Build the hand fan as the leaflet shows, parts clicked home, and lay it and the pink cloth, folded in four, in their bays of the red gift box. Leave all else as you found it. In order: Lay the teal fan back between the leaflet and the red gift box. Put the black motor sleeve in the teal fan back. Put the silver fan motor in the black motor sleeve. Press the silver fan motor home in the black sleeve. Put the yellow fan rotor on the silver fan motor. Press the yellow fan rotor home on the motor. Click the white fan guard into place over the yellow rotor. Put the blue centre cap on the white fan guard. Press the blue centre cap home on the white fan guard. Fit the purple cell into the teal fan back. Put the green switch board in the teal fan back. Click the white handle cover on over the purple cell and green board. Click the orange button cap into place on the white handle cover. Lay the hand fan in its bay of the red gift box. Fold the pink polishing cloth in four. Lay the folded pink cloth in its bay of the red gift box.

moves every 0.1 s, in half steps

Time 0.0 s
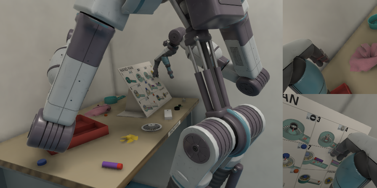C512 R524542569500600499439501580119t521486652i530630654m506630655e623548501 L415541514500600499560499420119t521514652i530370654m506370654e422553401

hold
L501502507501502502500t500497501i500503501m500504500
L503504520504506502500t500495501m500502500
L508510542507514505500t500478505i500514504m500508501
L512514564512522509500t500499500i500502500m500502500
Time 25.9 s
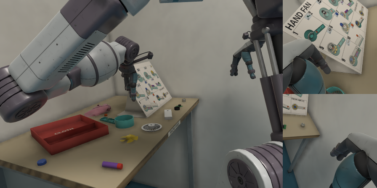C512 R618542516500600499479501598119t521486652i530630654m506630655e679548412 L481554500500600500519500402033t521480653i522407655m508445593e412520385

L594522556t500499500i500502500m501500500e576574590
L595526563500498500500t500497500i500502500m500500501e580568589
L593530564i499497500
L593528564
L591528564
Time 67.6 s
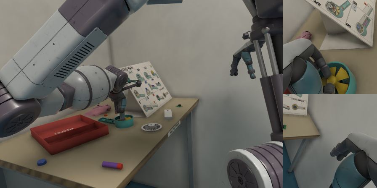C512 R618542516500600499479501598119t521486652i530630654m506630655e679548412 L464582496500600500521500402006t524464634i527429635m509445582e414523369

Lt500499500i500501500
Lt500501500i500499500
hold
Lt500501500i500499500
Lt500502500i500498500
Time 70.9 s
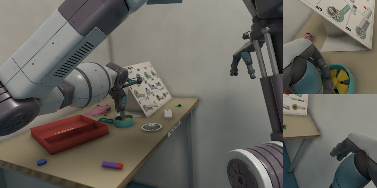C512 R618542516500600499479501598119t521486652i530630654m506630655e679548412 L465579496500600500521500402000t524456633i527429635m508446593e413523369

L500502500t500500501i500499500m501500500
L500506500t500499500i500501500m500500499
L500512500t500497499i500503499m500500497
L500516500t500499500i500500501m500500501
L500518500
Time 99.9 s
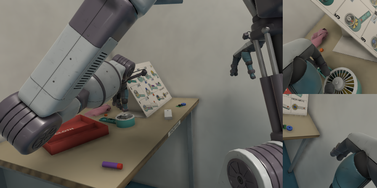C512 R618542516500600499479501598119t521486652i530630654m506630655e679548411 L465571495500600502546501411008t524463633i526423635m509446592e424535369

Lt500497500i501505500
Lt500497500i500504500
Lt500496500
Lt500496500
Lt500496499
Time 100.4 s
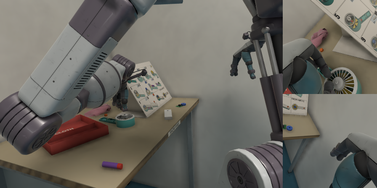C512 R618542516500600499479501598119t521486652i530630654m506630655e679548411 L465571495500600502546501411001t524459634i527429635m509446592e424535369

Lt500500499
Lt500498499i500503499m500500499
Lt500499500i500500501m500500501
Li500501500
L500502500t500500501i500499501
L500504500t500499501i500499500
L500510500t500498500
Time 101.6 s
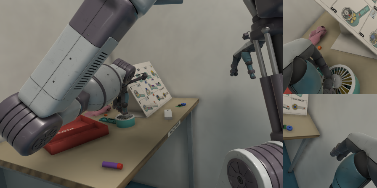C512 R618542516500600499479501598119t521486652i530630654m506630655e679548411 L465576495500600501546501411000t524454633i527429635m509446593e425535369

L500514500
L500510500
L500508500
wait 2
L500508500
L500512500
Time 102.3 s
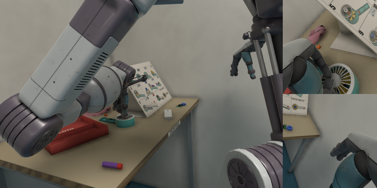C512 R618542516500600499479501598119t521486652i530630654m506630655e679548411 L465577496500600502546502411000t524454633i527429634m509446593e425536368

L502516499t500500501i500499502
L502520499i500499501
L502522499t500498499i500502500m500500498
L500524500t501495498i501505498m500501496
Lt501493498i501507498
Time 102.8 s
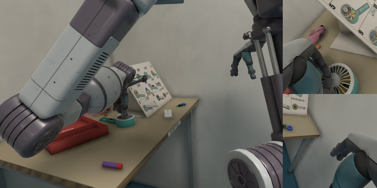C512 R618542515500600499479501598119t521486652i530630654m506630655e679548411 L465578495500600502546502411000t524453631i528432633m509447590e425536368

L500522500m500500496
Lm500500496
Lm500500496
Lm500500496
L500514500
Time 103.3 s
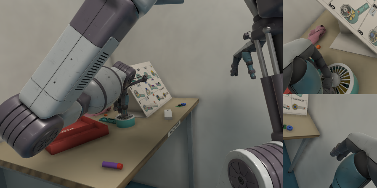C512 R618542515500600499479501598119t521486652i530630654m506630655e679548411 L465578495500600503546502411000t524453631i528432633m509447585e425536368

L500502500i500504499m500500496
L500496500t500498499i500502499m500500499
Lt500501499i500500499m500500502
hold
L500498500t500502500i500499500
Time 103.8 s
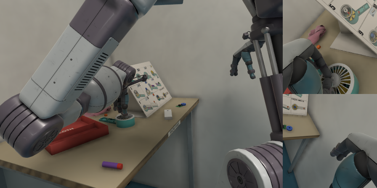C512 R618542516500600499479501598119t521486652i530630654m506630655e679548411 L465577496500600502546501411000t524453631i528432633m509447584e425536368

Lt500502500i500498500
Lt500503500i500497500
Lt500503501i499496501m500500504
Lt500503502i499496502m500500506
L500494500i499497502m500499506
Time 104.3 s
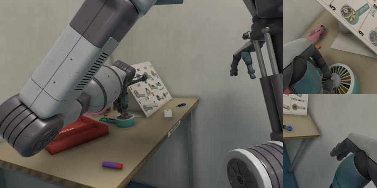C512 R618542516500600499479501598119t521486652i530630654m506630655e679548411 L465577496500600502546501411000t524457632i527426634m509447589e425536368

L502482499t501502501
L505464503m499499502
L513448513t500501500i500499500e495496532
L519446521m500500501
L523460526
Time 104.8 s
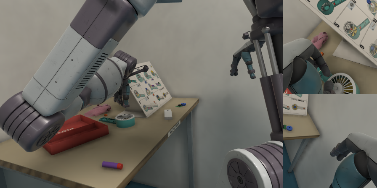C512 R618542516500600499479501598119t521486652i530630654m506630655e679548411 L468567498500600502546502411003t524459633i527425635m509446592e425535373

L519478521
hold
hold
hold
hold
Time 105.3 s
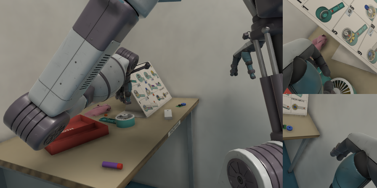C512 R618542516500600499479501598119t521486652i530630654m506630655e679548411 L469565500500600502546501411003t524459633i527425635m509446592e426537378

Li500500501
Lt500504505i498494507
Lt500519516i496478517
Lt501534520i495459517
Lt501545513i498459509
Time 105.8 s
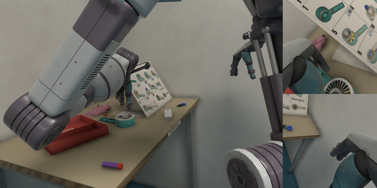C512 R618542516500600499479501598119t521486652i530630654m506630655e679548411 L470565500500600502546501411047t525486652i521390655m509446592e426537378

Lt499536503
Lt497520498i500487498
hold
hold
R507502502506498501500 L515498503498500501500t499497501i500502501
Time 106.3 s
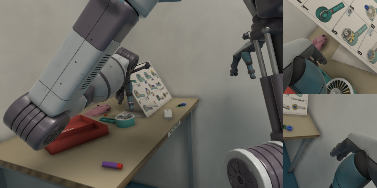C512 R618542516500600499479501598119t521486652i530630654m506630655e679548411 L470565500500600502546501411084t522513652i522372653m509446592e426537378

R516502508512494503500 L534496504498502504500t500494501i500505501
R530504512522488506500 L563490509496502508500t500491501i500508501
R542504515529486508500 L585486512494502512500t500490500i500509500
R549508517533484510500 L606486521491504515500t500490500i500509500e564538597
R548508519534484511500 L611490528491504515500t500489500i500510500e572534608
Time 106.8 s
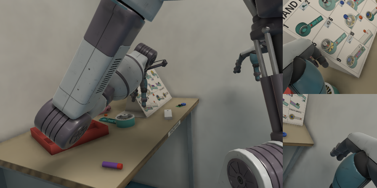C512 R626543520493598520469478592119t521486652i530630654m506630654e682547396 L488562504491600497544501410062t522499653i522386654m509446593e436544392

R538508516527488509500 L603496547491506515500t500489500i500510500
R526508510521492507500 L591506564491508515500t500489500i500510500
R513504507 L575516583492508516500t500489500i500510500
L567524595494510515500t500489500i500511500
R500500500 L565526599494512515500t500490500i500511500e563488600
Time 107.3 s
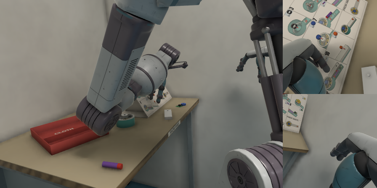C512 R631544523488594531465466588119t521486652i530630654m506630654e682545385 L508565522477597492537501407036t522481653i522403655m509446593e455548419

L568524599492514519500t500491500i500505500e565480602
L577520592493516526500t499498500i500505500e573474606
L589516585490518533500t500498500e584468607
L600514576489520541500t500500499i500502500e594462607
L607512571490522546500t501493499i501507499m500500498e603454602
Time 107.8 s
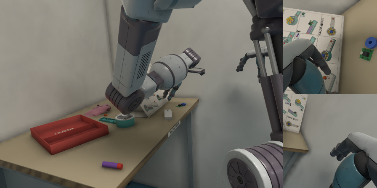C512 R631543523488594531465466588119t521486652i530630654m506630654e682545385 L529569544449585488523500403027t521475653i522409655m509446592e475540447

L606516567491524547500t500499500i500501500m500500501
L599518562493524546500t500496500i500505500m499500500
L588526553495520539500t500502501i500497501m500500501
L575530543498518532500e585460547
L552526533499514524500e556462540
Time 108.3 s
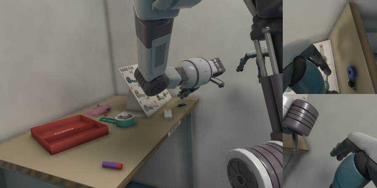C512 R631544523488594531465466588119t521486652i530630654m506630654e682545385 L550573558421561495506500400026t522474653i522410655m509446592e502529465

L532520521498510514500e534470527
L512514509499504506500e514490512
Le502496503
hold
hold
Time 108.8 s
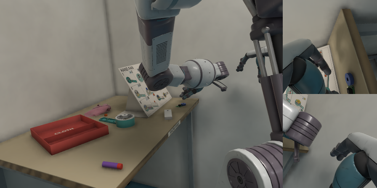C512 R631543523488594531465466587119t521486652i530630654m506630654e682545385 L552574560418557497504500400026t522474654i522410655m509446593e507525469

L500502500
hold
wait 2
L500502500
hold
hold
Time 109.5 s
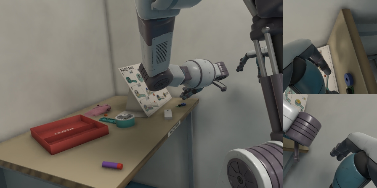C512 R631544523487594531465466588119t521486652i530630654m506630654e682545385 L553575560418557497504500400026t522474654i522410655m509446593e507525468

hold
L502504499e497498502
L500512497502500499500e495494507
L499522498504500499500e493490508
L499528498506500501500e497496502
L499530498506500501500e503504495
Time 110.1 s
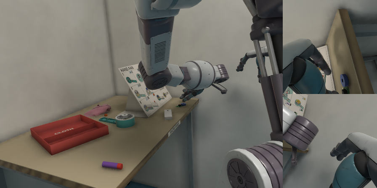C512 R631543523487594532465466587119t521486652i530630654m506630654e682545385 L552578560418557498504502400026t522474654i522410655m509446593e506524470

L500530497e505510491
L500520500
L500520497
L500514500
L500508500
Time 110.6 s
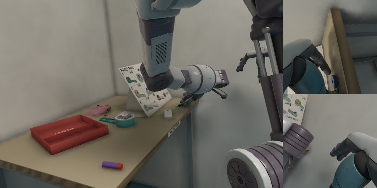C512 R631544523487594531465466588119t521486652i530630654m506630654e682545385 L552584559418557499504504400026t522474654i522410655m509446593e508526468

L500504500
hold
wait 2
L500502500
L498504501
L498506501
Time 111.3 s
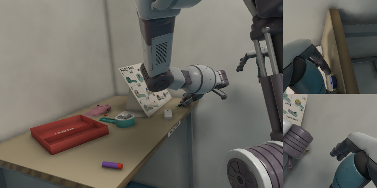C512 R631543523487594531465466587119t521486652i530630654m506630654e682545385 L552585559418557499504504400026t521475654i522410655m509446593e508526468

L500500500
hold
hold
L498500501
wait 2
Lt501499499
hold
L497502500
hold
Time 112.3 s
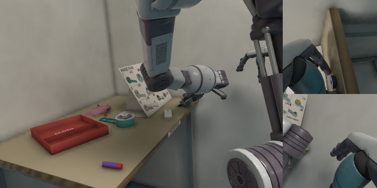C512 R631544523487594531465466587119t521486652i530630654m506630654e682545385 L552585560418557499504504400025t521474653i522410655m509446593e508526468

Li500503500
Lt500496501i500507500
L500502500t500493501i501509500
Lt500490501
Lt501490500i501507500
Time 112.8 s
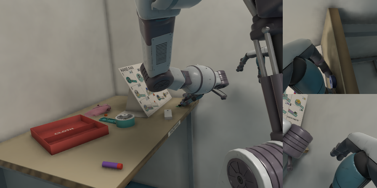C512 R631544523487594531465466588119t521486652i530630654m506630654e682545385 L552585559418557499504504400014t520466654i523419655m509446593e508526468

Lt501495500
Lt501498499i500503499
Lt501495498i501506498m500500498
Lt501496499i500504499m500500496
hold
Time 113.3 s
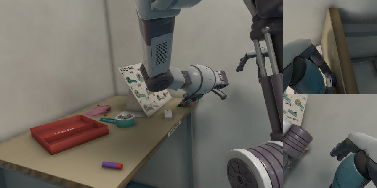C512 R631544523487594531465466588119t521486652i530630654m506630654e682545385 L552585559418557499504504400011t520465653i523420655m509446590e508526468

Lm500500496
Li501504499m500500497
L498498501
L498492501
L500486500
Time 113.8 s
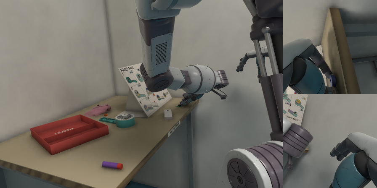C512 R631544523487594531465466588119t521486652i530630654m506630654e682545385 L552584560418557499504504400011t521465653i524420655m509446586e507526468

L500482500
L500480500
L500480500e492488509
L500484500e491484512
Le495488509
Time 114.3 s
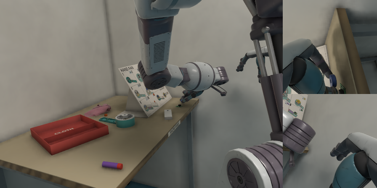C512 R631543523487594532465466587119t521486652i530630654m506630654e682545385 L552580560418557499503504400011t521465653i524420655m509446586e505524470

hold
hold
hold
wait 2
L495490494499500493500
L486476485499500486500
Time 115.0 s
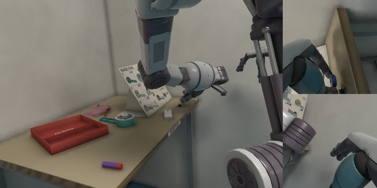C512 R631544523487594531465466588119t521486652i530630654m506630654e682545385 L552579559419559499504503400011t521465653i524420655m509446586e504524470

L468460472497500474500
L453450456497500464500
L439444441497500451500e363520452
L430442433498500443500i500505499m500500498
L424446425499500437500t501495499
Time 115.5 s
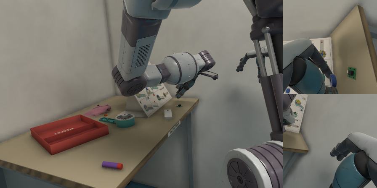C512 R631544523487594532465466587119t521486652i530630654m506630654e682545385 L541568548444583499503501400011t521465653i523420655m509446586e476528460

L421452422501500436500t501493498i501507498m500500497
L420458421502500435500m500499497e362528377
L420462418501498433500e367518363
L422470416501498433500m500500498e374510349
L422476414501500433500e380502335
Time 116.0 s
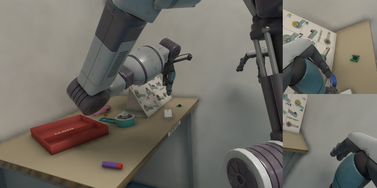C512 R631543523487594532465466587119t521486652i530630654m506630654e682545385 L525558528497600501503501400011t521464653i524421655m509445582e442534428

L422484411501500433500e383488322
L424488410501500433500e390468317
L427496410502500435500e400450317
L431504409502500438500
L437518410501500443500
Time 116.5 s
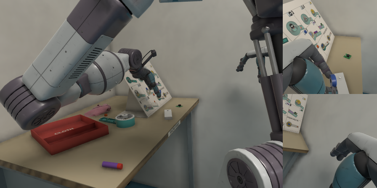C512 R631544523487594532465466587119t521486652i530630654m506630654e682545385 L510555507546589502503501400011t521464653i524421655m509445581e416525384

L441526412502500450500
L449536418501500459500
L454540425500500464500
L458540434499500470500e464422444
L460536440500500474500e487458444
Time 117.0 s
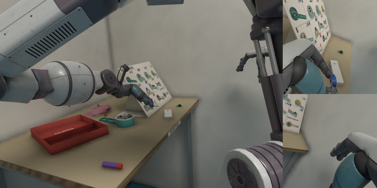C512 R631543523487594532465466587119t521486652i530630654m506630654e682545385 L498562485576565503503501400011t521464653i524421655m509445581e403503360

L464534444500500477500e511496436
L468534443500500477500
L468534443500500477500
L467540439500500477500
L466542440501500482500
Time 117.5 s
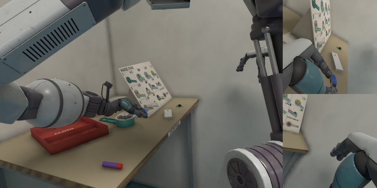C512 R631544523487594531465466587119t521486652i530630654m506630654e682545385 L490570470587549503504500400011t521464653i524421655m509445581e411510340

L467544442500500484500
L470542449501500489500
L475538456500500490500
L481528466
L487520477499502496500t500495499i501506499e510504487
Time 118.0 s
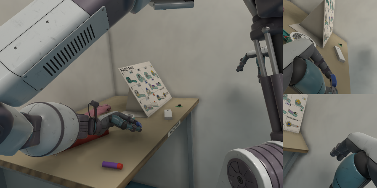C512 R631544523487594531465466587119t521486652i530630654m506630654e682545385 L483579458592540504504501400011t521464653i524421655m509445581e424518325

L494512489t500496499i501504499m500500501e502500499
Lm500500502e498500501
Lt500496500i500505499m500500503
hold
hold
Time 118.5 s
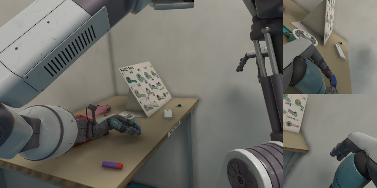C512 R631544523487594531465466588119t521486652i530630654m506630654e682545385 L482580456592539504504501400012t520465653i523421655m509445584e424518325

hold
L500504500
L500508500
L500514500
L500518500
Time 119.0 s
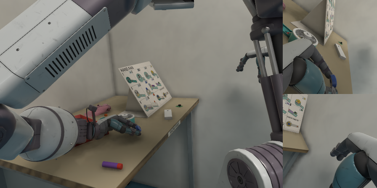C512 R631544523487594531465466588119t521486652i530630654m506630654e682545385 L482581456592539503503501400012t520465654i523421655m509445584e424519325

L500516500
L500510503
hold
L500502500
hold
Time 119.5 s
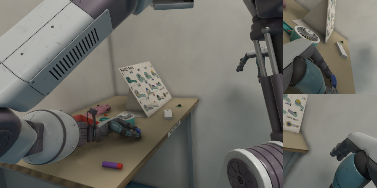C512 R631544523487594531465466588119t521486652i530630654m506630654e682545385 L482584456592539503503500400012t520465654i523421655m509445584e426521326

hold
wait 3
L500502500
hold
L500504500
L500506500
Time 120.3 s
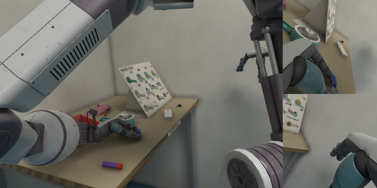C512 R631544523487594531465466588119t521486652i530630654m506630654e682545385 L482585456592539503504501400012t520465654i523421655m509445584e426521326

L500508500
L500508500
L500498500
hold
hold
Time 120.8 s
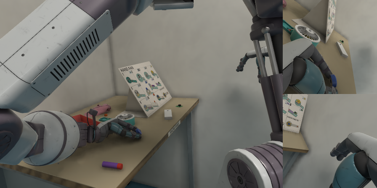C512 R631544523487594531465466588119t521486652i530630654m506630654e682545385 L482585456592539503503500400011t520465654i523421655m509445584e426521326

hold
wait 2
L500502500
L500504500
L500504500
L500504500t500497499i501503499m500500501
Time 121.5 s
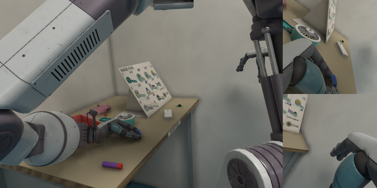C512 R631544523487594531465466587119t521486652i530630654m506630654e682545385 L482585456592539503504500400011t521465654i523421655m509445584e426521326

Lt499499500i500501500
Lt499500500i500499500m500500499
Lt499501500m500500499
Lt499502500
Li500499500
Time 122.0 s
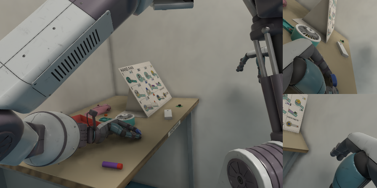C512 R631544523487594531465466588119t521486652i530630654m506630654e682545385 L482586456592539503503500400013t522465654i523419655m509445584e426522326

L502502499t498505500i499497500
Lt498507500i499495500m500500503
Lm500499504
Lt497505500i500499500m499499504
Lm499500503
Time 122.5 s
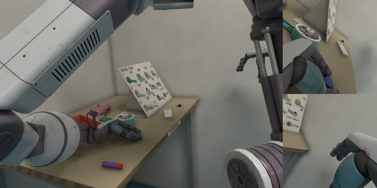C512 R631544523487594531465466588119t521486652i530630654m506630654e682545385 L482586456592539503504500400020t523470653i522414655m509445587e426522326

Lt497506499i500498499m500500503
Lt497507499m500500503
hold
Lt497505500m500500502
Lm500501502
Lt497503501
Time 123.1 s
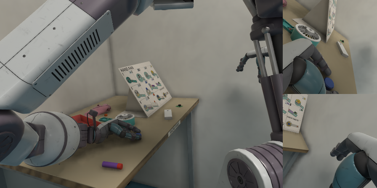C512 R631544523487594531465466588119t521486652i530630654m506630654e682545385 L482586456592539503504500400025t522474652i522412654m509445592e426522326

Lt496502501
hold
Lt496501501
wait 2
L503494500
L503482500t496501500
L502464499
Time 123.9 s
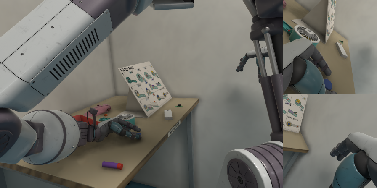C512 R631544523487594531465466588119t521486652i530630654m506630654e682545385 L482583456592539503503500400025t519474654i522412654m509446593e426521326

L500446500t501499499
L500432500t503498499e468454492
L500428500
L502440499
L503458500
